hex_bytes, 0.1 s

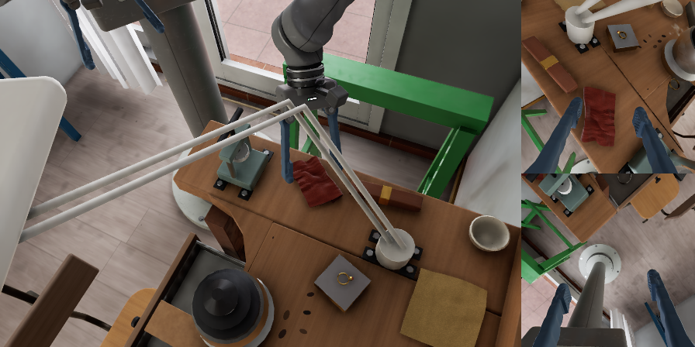R -304 490 553, 0 100 0, -84 0 -54, 124. L 21 668 373, 3 82 -57, -94 -17 -29, 84. Camera 731, -10 87 48, 99 11 0

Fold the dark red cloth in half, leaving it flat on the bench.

800800800800800800000800800800800800800530
